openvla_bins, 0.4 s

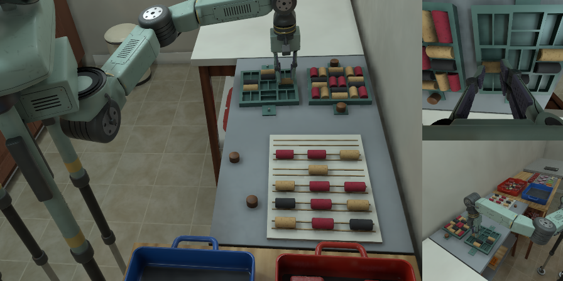R 231 -207 1322, 13 74 66, -99 4 15, 29. Base. Camera 795, -11 -74 -66

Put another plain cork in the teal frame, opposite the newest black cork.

126 118 117 128 128 127 114 128 128 128
